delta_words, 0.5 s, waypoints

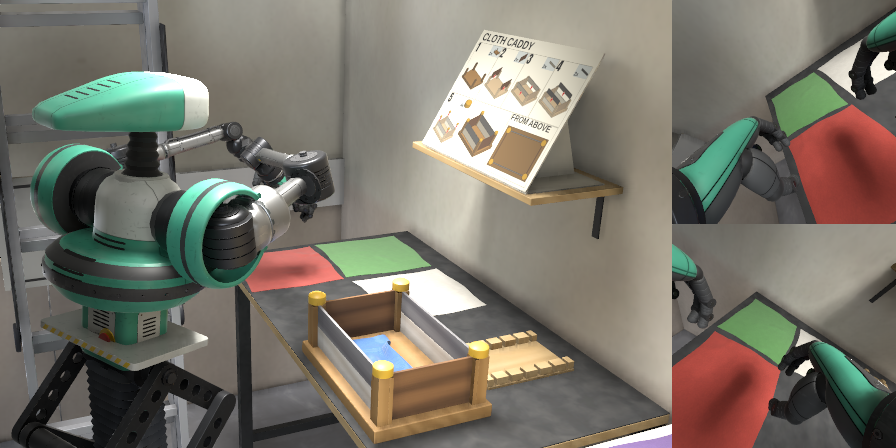R -100 684 1963, -3 99 11, 92 -1 38, 44, tips 15 17 124, 24 76 126, 6 76 125, -10 40 66, -22 39 60. L -168 685 2114, 4 99 -10, -92 0 -39, 44, tips 15 -17 124, 24 -76 125, 7 -77 125, -10 -40 66, -21 -39 60. Base. Camera 1660, 1 34 94, 100 -2 0

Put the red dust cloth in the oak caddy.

R down 100 near 4 tipaway 0 open 1t500500500i500500500m500500500r500500500l500500499 L right 5 down 99 near 2 tipaway 1 cw 1 open 1t500500500i500500500m500500500r500500499l500500500 B500500500
